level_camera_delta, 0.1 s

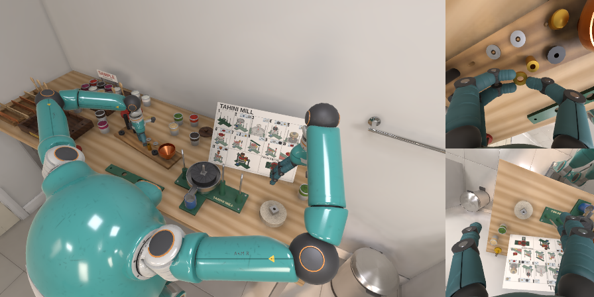R 240 582 446, 1 100 0, -99 1 12, 126, tips 0 -75 146, 12 74 147, -12 74 147. L -375 867 893, 1 100 1, 44 1 -90, 14, tips 0 18 130, 12 -14 131, -12 -12 131. Base. Camera 926, 2 71 70, 100 -3 0

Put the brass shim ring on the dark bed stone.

R500500500 L535467475500502500486t500497499i500503499m500503499 B500500500
